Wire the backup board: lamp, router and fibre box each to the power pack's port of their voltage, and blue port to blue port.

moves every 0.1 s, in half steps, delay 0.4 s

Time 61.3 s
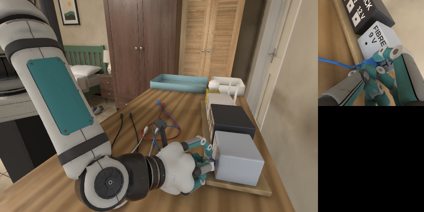C523 R531570324583530548546513412022t500532590i520492642m498490625r508487608l481501643e423478340

R493496507467490509500i497502502l506500501
R493494507467488507500i499501502l509500500
R492494505465488508500l509500499
R494494505465488508500l510500499
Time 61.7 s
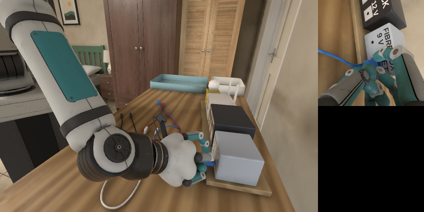C523 R530569325577547544553493415022t500532590i520492643m498490625r508487608l480496644e421471344

R494494505465488508500l509501498
R494496505465488508500l506503496
R496496504465488508500l499504497
R496496504465488508500l490504500
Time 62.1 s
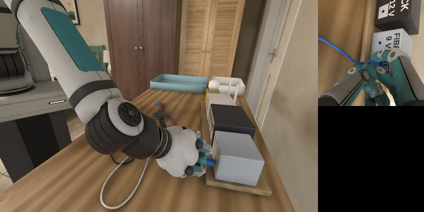C523 R528570326570562536560476424022t500532590i519493646m498490625r508487608l484495647e420466349

R496496504465488508500l489506500
R494496503465490508500l489506500
R496496502465490508500i499500500l496501500
R496498504465488508500i499501500l503496500
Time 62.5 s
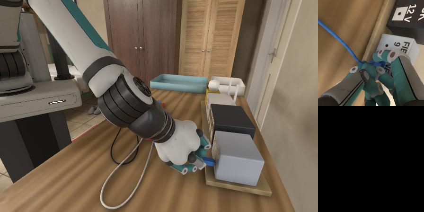C523 R527570326563574524568461438022t500532590i519493646m498490625r508487608l489495646e419461354

R496500504467488507500l507495501
R496498502469490507500l506496501
R496498502471492507500i500500501
R496498502477492506500l502499500
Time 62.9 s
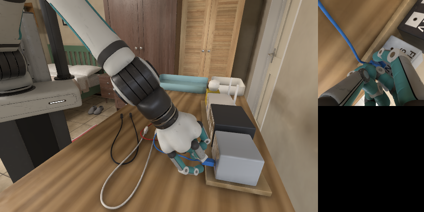C523 R527570326558581508575451456022t500532591i518493646m498490625r508487608l477501646e418458359

R496498502482494504500
Ri499500500
hold
hold
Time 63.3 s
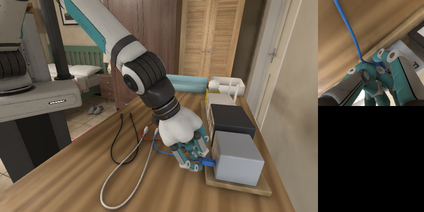C523 R527570326553585493581447474022t500532590i518494646m498490625r508487608l483495647e418456364

Ri487504495l515505492
Ri486505494l515505493
Ri486505494l514505493
R498496500i486505492l514504492
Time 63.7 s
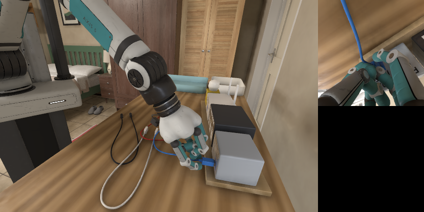C523 R527570327552585488583447481023t500532591i517494647m498490625r508487608l484495647e418455366

Ri485504490l515504490
hold
hold
hold
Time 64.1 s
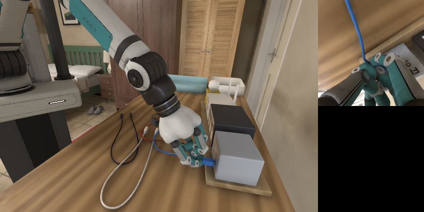C523 R526570327551585488583447480022t500532590i510498645m498490625r508487608l492498644e418455366

hold
R502496500
R502496498
R504500498
R504502498
R504494502
R504486504
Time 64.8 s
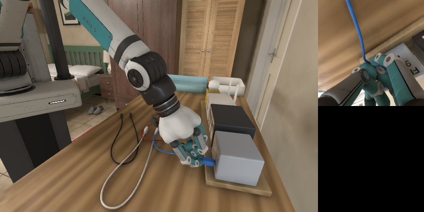C523 R526570327551585488583447480022t500532590i510498644m498490625r508487608l492499644e418455365

R502492496
R501500492
R502500500
R505494510
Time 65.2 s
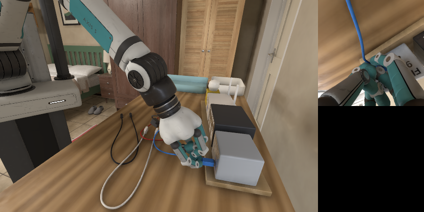C523 R527570326551585488583447480023t500532590i510497645m498490625r508487608l493498644e419456365

R504492502
R501492492
R502498496
R505502506
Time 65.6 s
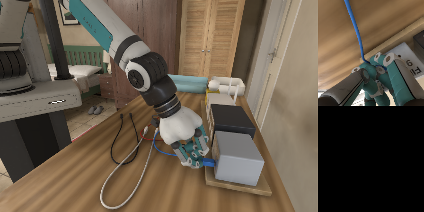C523 R527570326551585488583447480023t500532590i510497645m498490625r508487608l492498644e419456365

R504496504
R502488500
R502490498
R502498498
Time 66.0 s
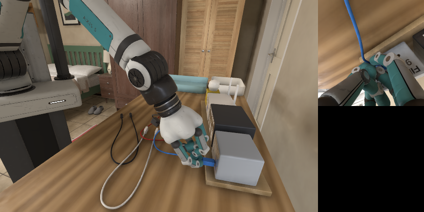C523 R527570326551585488583447480022t500532590i510496645m498490625r508487608l492497644e419456365

hold
hold
hold
R502500500
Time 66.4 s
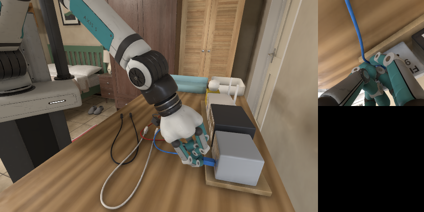C523 R527570326551585488583447480023t500532591i510496645m497490624r508487608l492497644e419456365

R504502500
R504496502
R504488504
R502492498
R501500492
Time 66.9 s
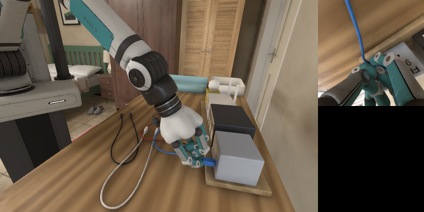C523 R527570326551585488583447480023t500532590i510496645m498490625r508487608l492498644e419456365

R502500500
R505494510
R502492502
R501492492
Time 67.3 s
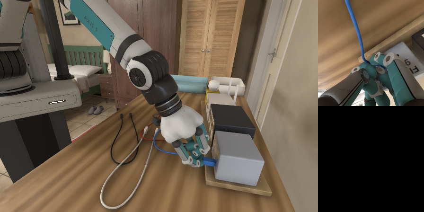C523 R527570326551585488583447480023t500532591i510496645m497490624r508487607l492497644e419456365

R502498496
R504502504
R504496504
R502488500
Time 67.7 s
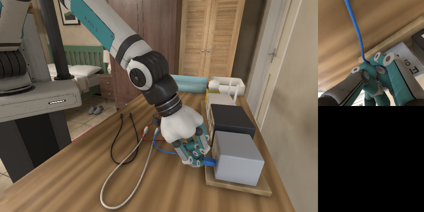C523 R527570326551585488583447480022t500532590i510496644m498490625r508487608l492497644e419456365

R502494496
R502502496
R502500498
R502496502
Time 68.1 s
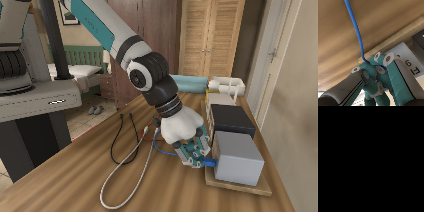C523 R527570326551585488583447480023t500532590i510496644m497490624r508487608l492497644e419456365

R502494502
hold
hold
R502498500
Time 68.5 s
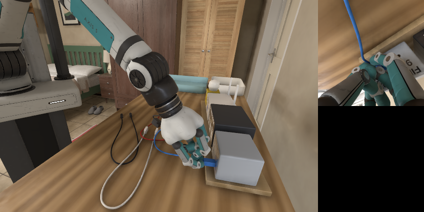C523 R527570326551585488583447480022t500532589i510496644m497490625r508487608l492498644e419456365

R502500502
R504496504
R504488504
R502492498
R501500492
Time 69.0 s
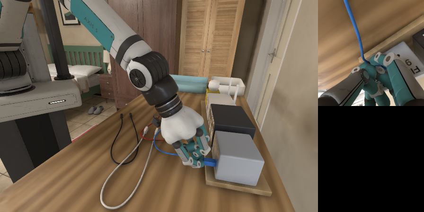C523 R527570326551585488583447480023t500532590i510496644m497490624r508487607l492498644e419456365

R502500500
R505496510
R501494508
R496494500
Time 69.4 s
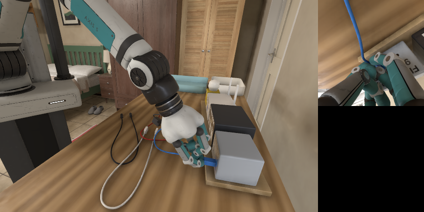C523 R528569326551585488583447480022t500532589i510496644m497490625r508487608l492497644e419456365

R496496498
R496496498
Ri486503491
hold
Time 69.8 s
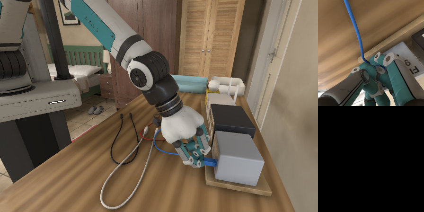C523 R528570326551585488583447480023t500532590i509497644m497490624r508487607l492498644e419456365

Ri503499499l497499499
Ri508497501l492497501
Ri508497500l492497500
Ri508497500l491497501
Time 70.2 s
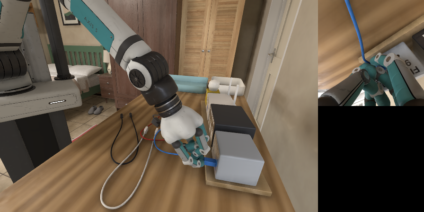C523 R527570326551585488583447480022t500532589i510498644m497490624r508487608l492499644e419456365

Ri503499501l495498502
Ri499500502l499499503
hold
Rl502500501
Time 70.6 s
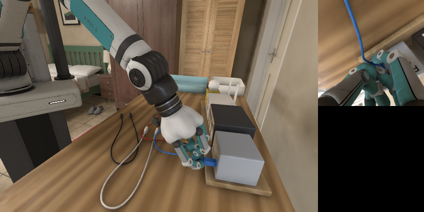C523 R527570326552585488582447480023t500532590i516495644m497490624r508487607l486496644e419456365

Ri498500501
hold
Rl501500500
hold
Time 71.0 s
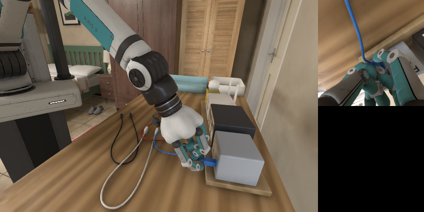C523 R527570326552585488582447480023t500532590i517495646m497490624r508487608l483495647e419456365

hold
R485482508
R471466513500498500500
R466462520500486498500
R466472522502474498500
R466476526502466498500
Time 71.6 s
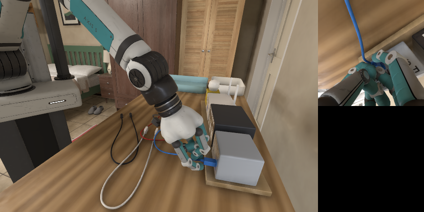C523 R527570326552585488583447480023t500532590i516495647m497490624r508487607l484495647e419456365

R465478532502462496500
R464480536504460496500
R464482538504460496500
R464486540504460496500
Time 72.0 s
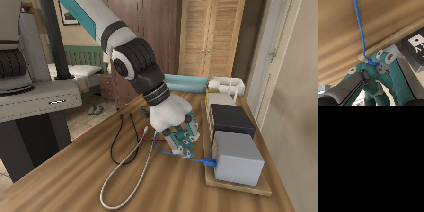C523 R520563331554584495584446491023t500532589i516495647m497490624r508487608l484495647e412450367

R464490544502460496500
R467492546502462496500
R467494546504462496500
R467498546504462496500
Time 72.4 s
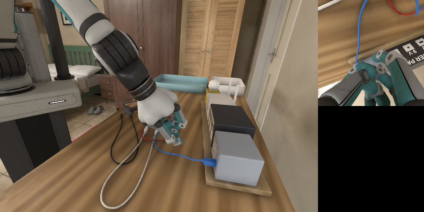C523 R513559339555582512581443514023t500532590i516495647m497490624r508487607l484495647e406446367

R467500546504460498500
R471502545504460498500
R472504543504462496500
R474506541502462496500
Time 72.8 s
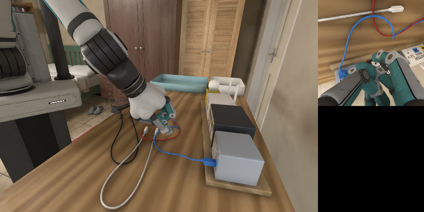C523 R506558349552580529573441535023t500532590i516495647m497490624r508487607l484495647e403444368

R476508539502462496500
R480510536504462496500
R483512532504462496500
R489514527504460498500
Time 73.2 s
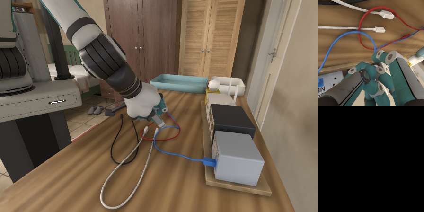C523 R500559359543578544558438552023t500532590i516495647m497490624r508487607l484495647e403444367

R490516523504462498500
R496516517502464496500
R497514510502466496500
R500512504502474498500
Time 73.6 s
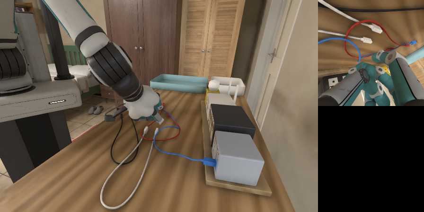C523 R496562367531576557539435565023t500532590i516495647m497489624r508486607l484495647e407446366

R500508502502482498500
R498504500502490498500
hold
R498498500
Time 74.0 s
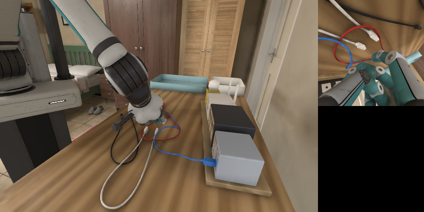C523 R496565370517575564520434572023t500532590i516495647m497490624r508487607l484495647e414452364

hold
hold
hold
hold
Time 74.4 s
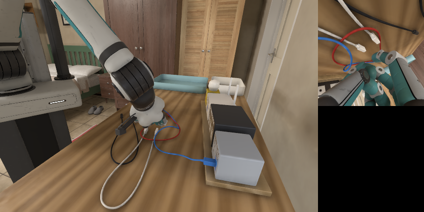C523 R496567370513574566515433573023t500532590i516495647m497489624r508486607l484495647e416455363

R498498500
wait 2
R506516501
R512532503498500500500
R510540503
R504534504
R500524502
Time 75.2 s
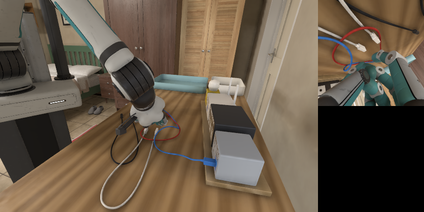C523 R496567370514574566515433573023t500532590i516495647m497489624r508486607l484495647e416455363

R498518500
hold
hold
hold
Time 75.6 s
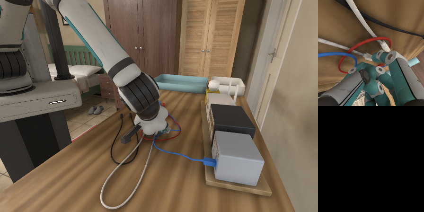C523 R498575371513575565515433573023t500532589i516495647m497490624r508487607l485495647e421459362

hold
Ri493502499l508503499
Ri483506489l517505489
Ri483506489l517505489
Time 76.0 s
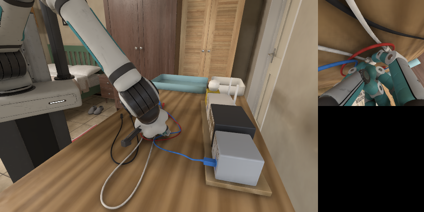C523 R498577371513575565515433573023t500532590i516495647m497489624r508487607l485495647e422460361

Ri483505488l517505488
Ri483503488l517502488
Ri483501488l518500488
hold
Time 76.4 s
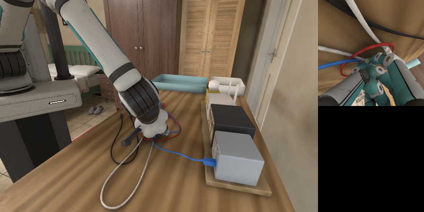C523 R498577371513575565515433573023t500532590i510498644m497489624r508487607l491499644e422460361

hold
hold
R495480507502500502500
R493462513504504504500
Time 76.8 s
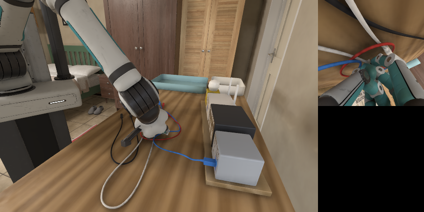C523 R498577371513575565515433573023t500532590i510500644m497489624r508487607l491500643e422460361

R496460519511512509500
R500468520520520516500
R506476521524524520500
R511478525524524520500
R513478531524524518500
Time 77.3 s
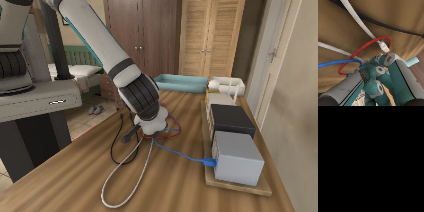C523 R498573372513574566517433572023t500532590i510499644m497489624r508486607l492500643e420459362

R518480534524524518500
R520482536524522520500
R522484536524522520500
R524486538524524518500
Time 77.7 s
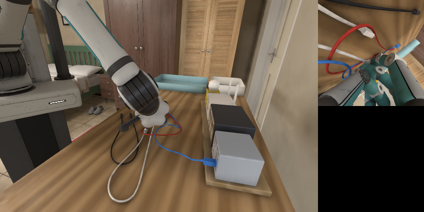C523 R500567377515565575537426557023t500532590i510499644m497489624r508487607l492500643e420459362

R526488542524524518500
R529490543522524520500
R531490543522524520500
R531492543524524518500
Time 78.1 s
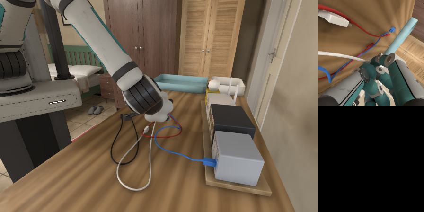C523 R505563385520554582555425535023t500532590i510499643m497489624r508486607l492500643e423460363

R533494545524524518500
R533496545524524520500
R535496545524524520500
R535498543524526520500
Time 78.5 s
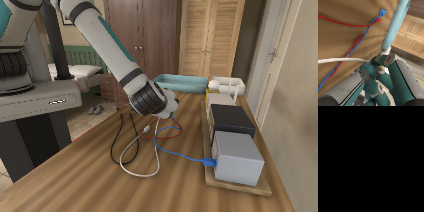C523 R512561394528543586570430512023t500532589i510499643m497489624r508487607l492500643e425462365

R535498543522526518500
R535500543522524518500
R534502541524524518500
R534504539524524520500
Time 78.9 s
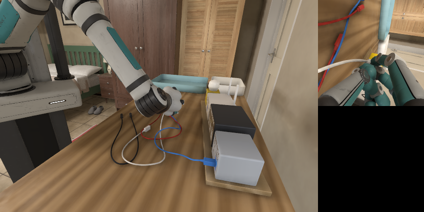C523 R520560403538532587580441487023t500532590i510499643m497489624r508486607l492500643e429465369

R532504537522524520500
R532504533522524518500
R529506531524524518500
R529506527524524520500
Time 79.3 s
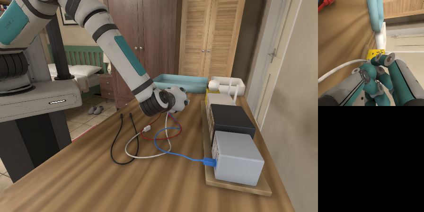C523 R528561412550524583582457463023t500532589i510499643m497489624r508487607l492500643e432468374

R529508525522526520500
R526508521522526518500
R522510518522524518500
R519510512522522518500
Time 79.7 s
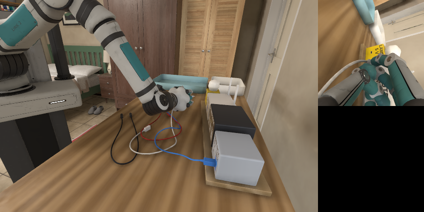C523 R536562419561518577579477443023t500532590i510499643m497489624r508486607l492500643e435471379

R515510507522522518500
R511508505518518514500
R506506501511512509500
R502502500504506504500
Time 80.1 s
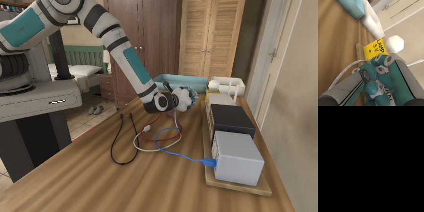C523 R543565424572515568569499428023t500532589i510499643m497489624r508487607l492500643e437473385

R498498500502504502500
hold
hold
R504502520
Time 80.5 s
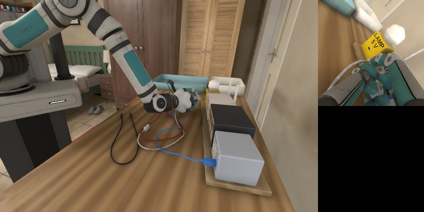C523 R546567425578515561559516421023t500532590i510499643m497489624r508486607l492500643e438474388

R510506539
R515508549
R517506547
R514504539
